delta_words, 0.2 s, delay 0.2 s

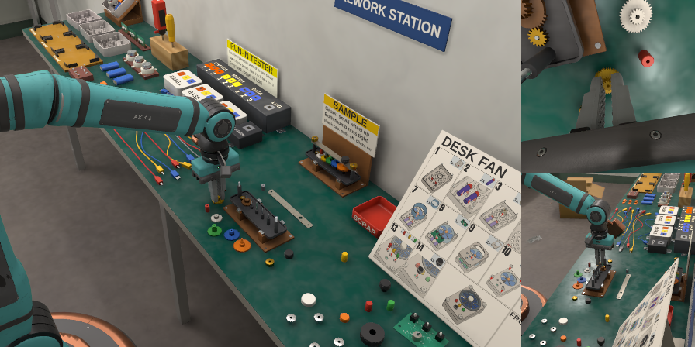R -111 820 1005, 0 100 0, -82 0 -57, 9. Camera 1639, 0 60 80, 100 0 0

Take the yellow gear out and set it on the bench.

R down 1 away 1 tipaway 0 open 15
